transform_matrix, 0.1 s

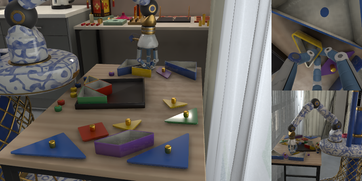R 489 202 34, -4 -3 -100, 84 55 -5, 6, tips 0 -6 146, 11 8 148, -11 8 148. Base. Camera 679 -902 409, -20 90 -40, 98 20 -3
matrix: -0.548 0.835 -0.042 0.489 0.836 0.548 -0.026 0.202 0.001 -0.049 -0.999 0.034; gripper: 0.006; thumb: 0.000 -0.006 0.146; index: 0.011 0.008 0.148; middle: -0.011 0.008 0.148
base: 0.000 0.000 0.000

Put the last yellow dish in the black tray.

matrix: -0.548 0.835 -0.042 0.489 0.836 0.548 -0.026 0.202 0.001 -0.050 -0.999 0.034; gripper: 0.000; thumb: 0.000 0.009 0.137; index: 0.003 -0.006 0.142; middle: -0.003 -0.005 0.142
